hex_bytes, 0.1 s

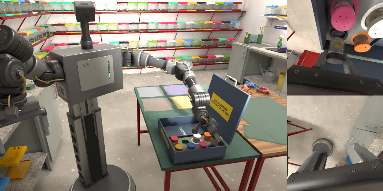R -355 360 470, 0 100 0, -73 0 -68, 110. L 419 682 911, 58 81 6, -11 1 99, 45. Base. Camera 799, 0 42 91, 100 0 0

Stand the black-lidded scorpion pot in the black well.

8008008008008008000008257FE835800800800AC8800800800
